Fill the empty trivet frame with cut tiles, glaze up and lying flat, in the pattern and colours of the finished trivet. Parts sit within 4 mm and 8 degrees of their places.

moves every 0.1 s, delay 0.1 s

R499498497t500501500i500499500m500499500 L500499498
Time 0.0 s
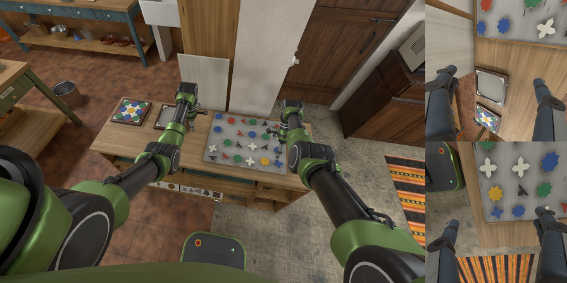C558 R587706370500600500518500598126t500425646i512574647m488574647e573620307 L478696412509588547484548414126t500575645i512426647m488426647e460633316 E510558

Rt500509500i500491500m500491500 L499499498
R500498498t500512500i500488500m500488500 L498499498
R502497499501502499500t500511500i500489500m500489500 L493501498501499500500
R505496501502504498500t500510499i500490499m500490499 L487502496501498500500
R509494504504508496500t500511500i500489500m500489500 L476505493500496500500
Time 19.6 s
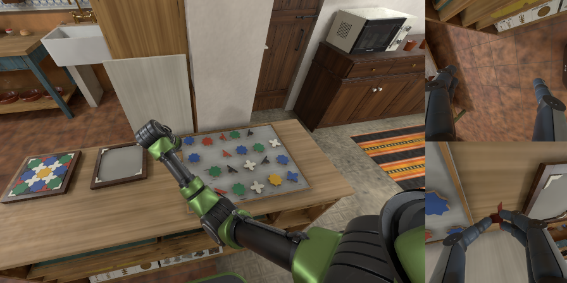C547 R450650380470589535407481469013t500484645i512514646m488515646e505633299 L369708243457590506589544488126t500575645i512426647m488426647e463653232 E488547

hold
Rt500508497
R495499497500493496500i500494498
R483499492498482490500t500507498m500494498
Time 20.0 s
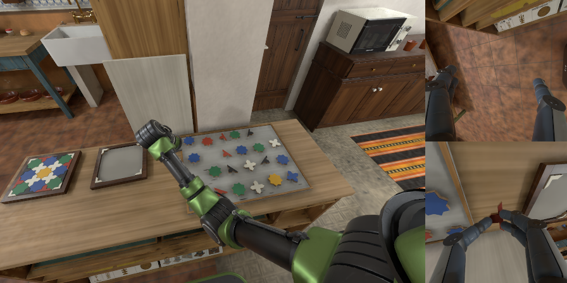C547 R450650380470589535407481469013t500484645i512514647m488515647e505633299 L369708243457590506589544488126t500575645i512426647m488426647e463653232 E488547

R472500488497472485500t500506498i500495498
R465501485496466482500
R463502484495464481500m500495498
R462502484494463482500t500505498i500496498
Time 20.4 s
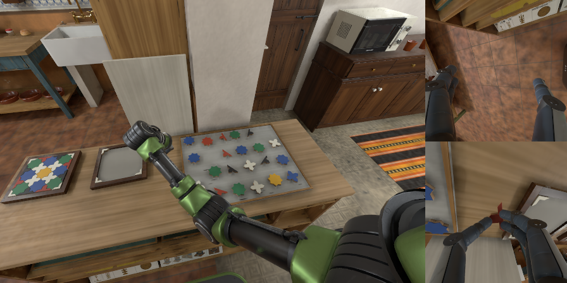C547 R441651376477595523419494442013t500484645i512514646m488515647e500629300 L369708243457590506589544488126t500575645i512426647m488426647e463653232 E488547

R462502484494463484500
R463503485493463485500
R457504482493458485500
R448505478493448486500t500506498i500495499m500495498
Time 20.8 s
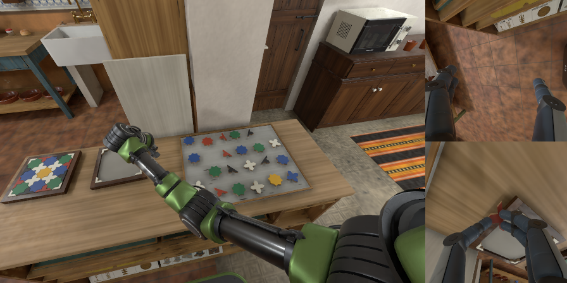C547 R428652371490599507450501414010t500486644i512513646m488513646e492621300 L369708243457590506589544488126t500575645i512426647m488426647e464653232 E488547

R444505475495445490500t500504499m500497499
R449505477497449494500t500496503i500503502m500504502
R462505483499462498500t500495503m500504502
R476503489500476501500i500504501
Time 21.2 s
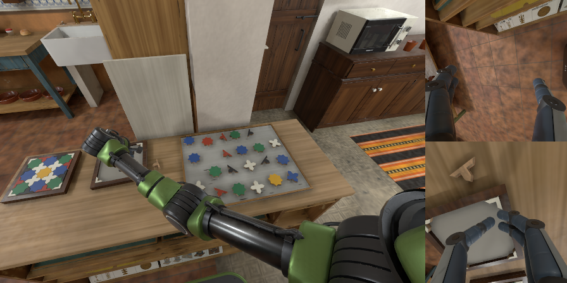C547 R411654364502600498507498400006t500488645i512511646m488511646e483611300 L369708243457590506589544488126t500575645i512426647m488426647e464653232 E488547

R488502494500487502500t500498500
hold
hold
hold
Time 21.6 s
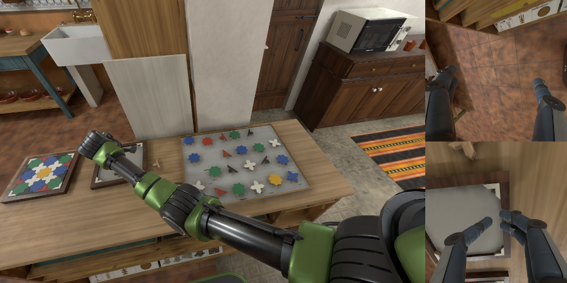C547 R406655362501600498523498403011t500485645i512514646m488513647e481610299 L369708243457590506589544488126t500575645i512426647m488426647e464653232 E488547

hold
R499493498500500500500t500494500i500506500m500506500
R497488497500499500500
R492483494
R489483492500498501500
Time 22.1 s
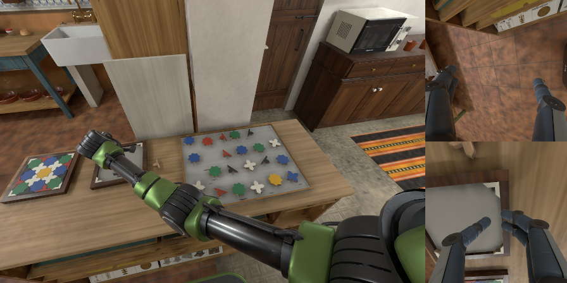C547 R405654362501600498523498403019t500481645i512518646m488517647e481609299 L369708243457590506589544488126t500575645i512426647m488426647e464653232 E488547

R489486492
R492490494
R496494496500499500500
hold
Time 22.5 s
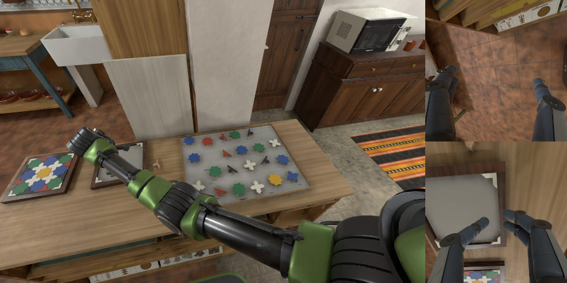C547 R401649360500600498525498403023t500479645i512520646m488519647e478606299 L369708243457590506589544488126t500575645i512426647m488426647e464653232 E488547

R501498499
hold
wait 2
R502499500 L498498500500500501500t500496500i500504500m500504500
R503499501499501502500 L494494500500500502500t500488500i500512500m500512500
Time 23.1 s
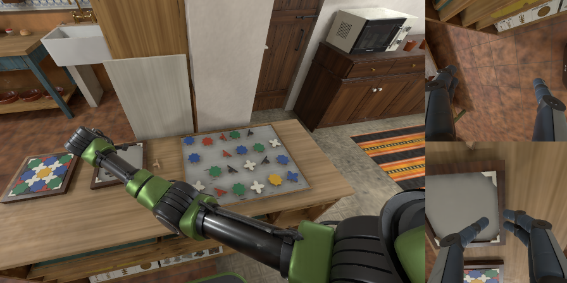C547 R401649359500600498525498403023t500479645i512520646m488519647e478606299 L369708243457590506589544488126t500575645i512426647m488426647e464653232 E488547

R505499503496504504500 L481486501501499505500t500488500i500512500m500512500
R508498506493507506500 L466475502502498509500t500489500i500511500m500511500
R512497511488511510500 L446458504503496515500t500489500i500511500m500511500
R516496515484514514500 L430442507503495521500t500489500i500511500m500511500
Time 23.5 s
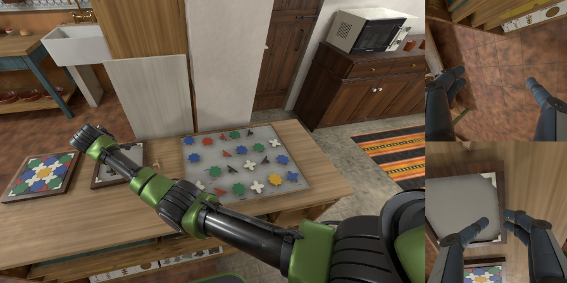C547 R402649361496600493521494402023t500479645i512520646m488519647e479607300 L362703243451587506586550490104t500561646i512440647m488440647e461654232 E488547

R522494519479518517500 L420427510505494525500t500489500i500511500m500511500
R527493520475521519500 L418416514506493527500t500489500i500511500m500511500
R532491521472522520500 L423411518508493526500t500489500i500511500m500511500
R535490520471523520500 L431410523509494525500t500489500i500511500m500511500
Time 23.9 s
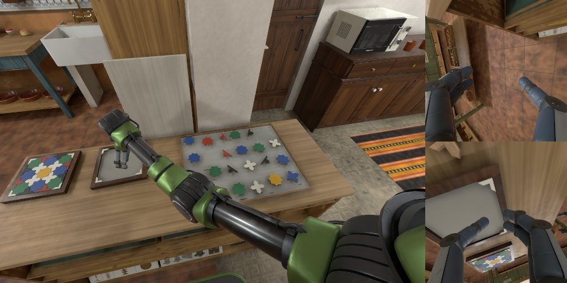C547 R409647366473593474503474404023t500479645i512520646m488519647e487609307 L335679247429570506570571500076t500547646i512454647m488454647e446656234 E488547

R538488520470522520500 L442413527510495523500t500489500i500512500m500512500
R541488518470521519500 L452416532512495521500t500488500i500512500m500512500
R544487517469520519500 L462422537513496518500t500488500i500512500m500512500
R547488516469519518500 L470427541514497516500t500488500i500512500m500512500
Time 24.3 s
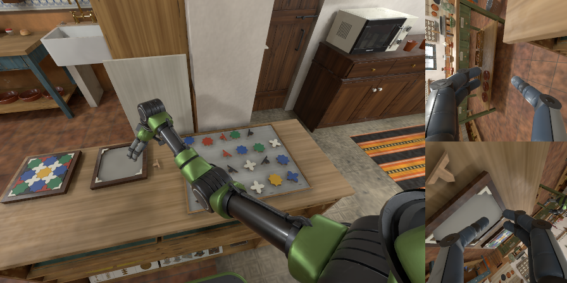C547 R420643372444571456490442419023t500479645i512520646m488519647e500614315 L315650257413549508550586513049t500534646i512468647m488468647e428655236 E488547

R550487515468518518500 L478434546515498513500t500494498i500505499m500505499
R553488513467518517500 L485440549516499510500t500497500i500503500m500503500
R556488512467517517500 L492447553516500507500t500495499i500504499m500504499
R559489511467516517500 L498453557517501505500t500488497i500510498m500510498
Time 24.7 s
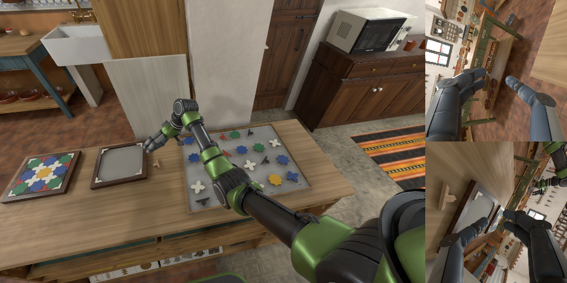C547 R436639377422539451490415448023t500479645i512520646m488519647e514621319 L308628273407535513537588530033t500525645i512475647m488475647e415652241 E488547

R562490510467514517500 L504461561517502502500t500498500i500502500m500502500
R563492508467513517500 L509467563517503499500t500502501
R560493506470511515500 L514474566516504496500
R555495504473509514500 L519480568516504494500
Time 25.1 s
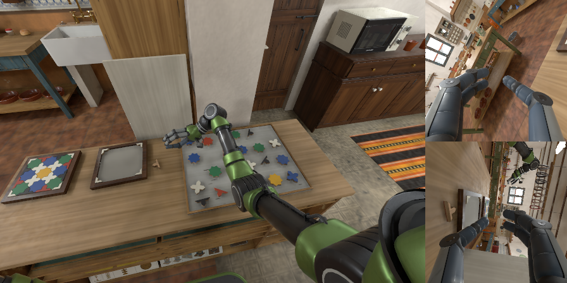C547 R456635380410505457502401483023t500479645i512520646m488519647e529628319 L309616294407531521537581545025t500521645i512479646m488479646e407649248 E488547

R545496503479507511500 L525486570515504491500
R534498501484505509500 L531491571514505489500t500501500
R522498500490503506500 L537497572513506486500
R513499500494501504500 L542503572511506484500
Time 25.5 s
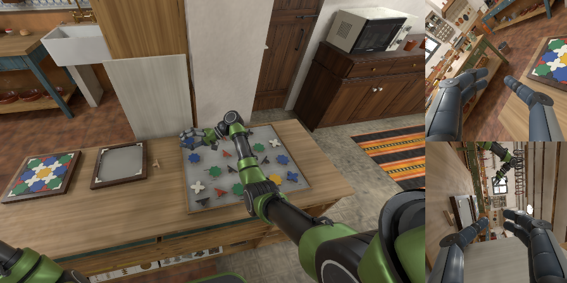C547 R470633381407484466515401506023t500479645i512520646m488519647e538632316 L317611317412536530547568556027t500523645i512478647m488478647e404645257 E488547

L547508571509506482500
L553513570507506481500
L559517567505506479500
L564520565504506478500
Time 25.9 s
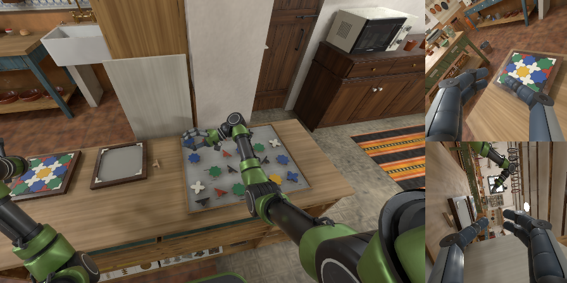C547 R472633381407481467517402509023t500479645i512520646m488519647e540633315 L334615341423550540563551558028t500523645i512478647m488478647e406643267 E488547

L569525561501506477500
L573528557499506477500
L578531552496505476500
L581533548494505476500
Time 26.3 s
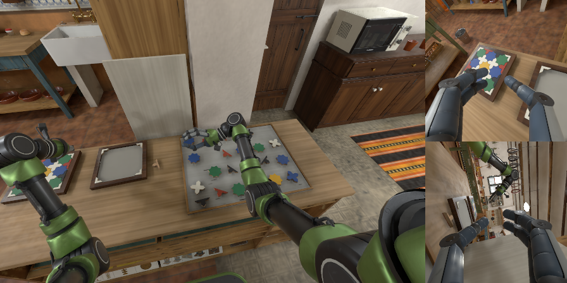C547 R472633381407481467517402509023t500479645i512520646m488519647e540633315 L357624361441568544577532554028t500523645i512478647m488478647e410641275 E488547

L584535541491504476500
L587537535489504477500
L588538528487504478500
L589539522485503478500
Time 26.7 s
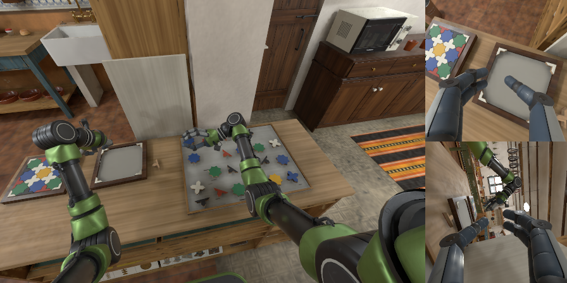C547 R471637378408481466517402510023t500479645i512520646m488519647e540637313 L385640371463585537586516549028t500523645i512478647m488478647e418643278 E488547

L587539515483502479500
L585538509481502481500
L578535503481501483500
L568530499482501486500
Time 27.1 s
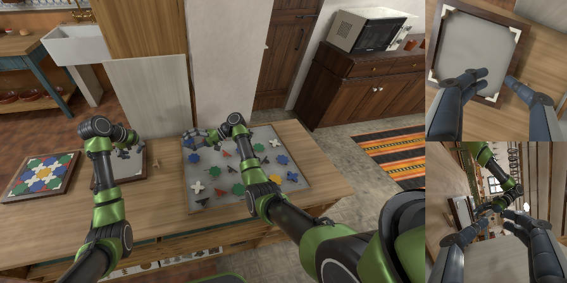C547 R471637378408481466517402510023t500479645i512520646m488519647e539637313 L414654375484597519589506545028t500523645i512478647m488478647e426642283 E488547

L553524496485500489500
R500499498 L539518495489500492500
L524511496493500495500
L514505497496500497500
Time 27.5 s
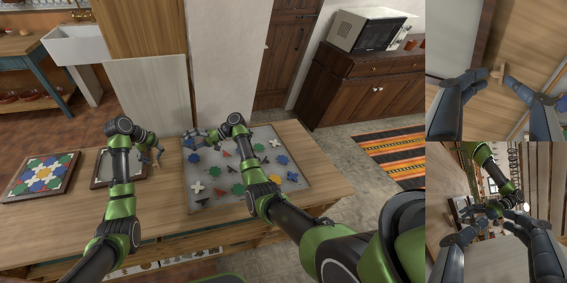C547 R475638377408481465517402510023t500479645i512520646m488519647e544638313 L436663372496600502589503546028t500523645i512478647m488478647e436641285 E488547

hold
L502500499
hold
hold
hold
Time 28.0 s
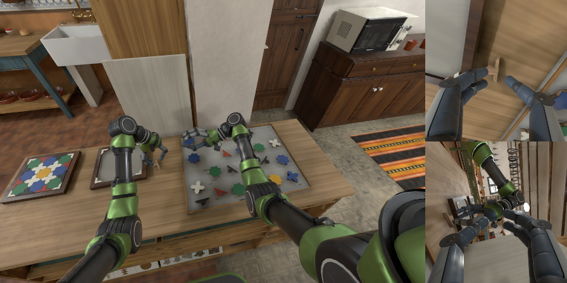C547 R471637377408481466517402510023t500479645i512520646m488519647e539637313 L434663374498600499590502544028t500523645i512478647m488478647e432640287 E488547

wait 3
L498504499500501499500
L496510499
L496513499
L497513499
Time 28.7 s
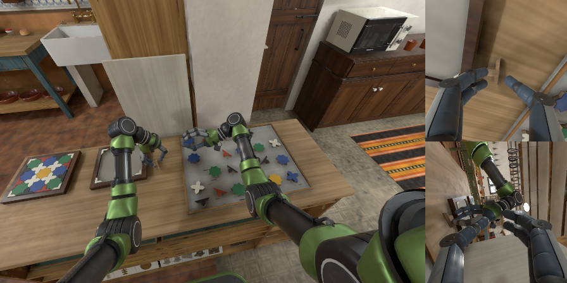C547 R471637378408481466517402510023t500479645i512520646m488519647e539637313 L434665374499600499590501544028t500523645i512478647m488478647e432640287 E488547

L499509499
L500506499
L503503500
L505501501
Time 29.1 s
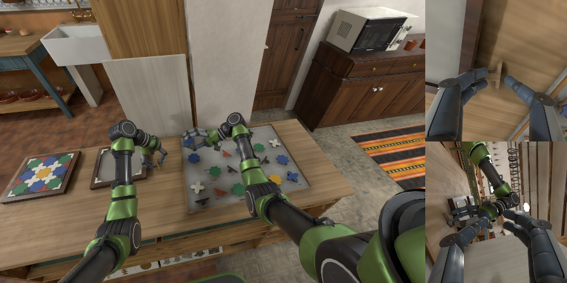C547 R471637377408481466517402510023t500479645i512520646m488519647e539637313 L433668374499600499590501543028t500523645i512478647m488478647e432641286 E488547

L507500502
L508499503
L507499502
L505499501
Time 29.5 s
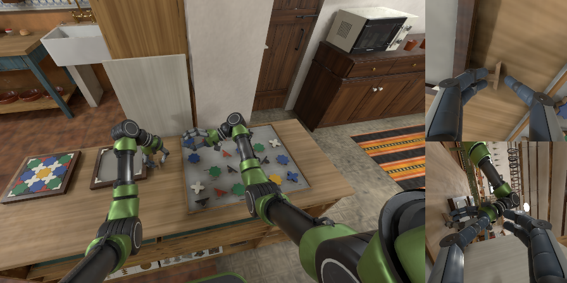C547 R471637378408481466517402510023t500479645i512520646m488519647e539637313 L435669375499600499590501544028t500523645i512478647m488478647e432641286 E488547

hold
hold
hold
L498500498500502500500
L496500497500503500500
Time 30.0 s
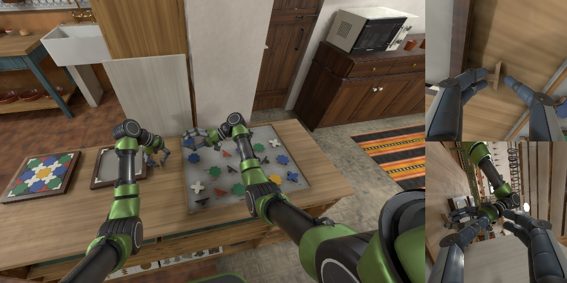C547 R471637378408481466517402510023t500479645i512520646m488519647e539637313 L436669375499600499590501543028t500523645i512478647m488478647e433640286 E488547

L496501496500503500500
L497503497
L499504498
L499504499t500496500i500504500m500504500
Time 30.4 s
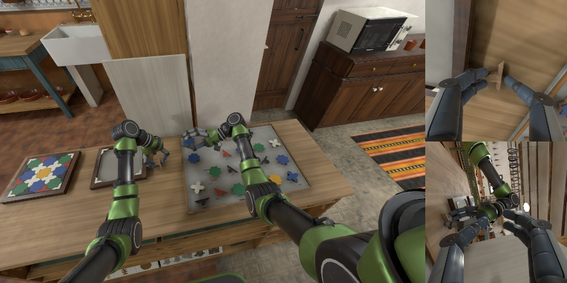C547 R471637377408481466517402510023t500479645i512520646m488519647e539637313 L435669374499600499591501541028t500523645i512478647m488478647e432641286 E488547

L500503499t500495500i500505500m500505500
Lt500495500i500505500m500505500
Lt500498500i500501500m500501500
R499499499 Lt500494498i500504499m500504499
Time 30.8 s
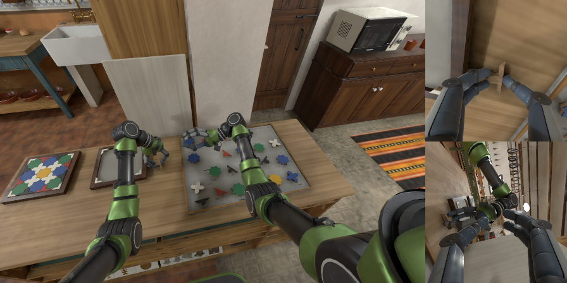C547 R471637378408481466517402510023t500479645i512520646m488519647e539637313 L435670374499600499591501541020t500520646i512482647m488482647e432641286 E488547

Lt500487495i500509497m500509497
Lt500482493i500514495m500514495
L500497499t500485493i500513495
L500493499t500485494i500513495
L500487499t500486494
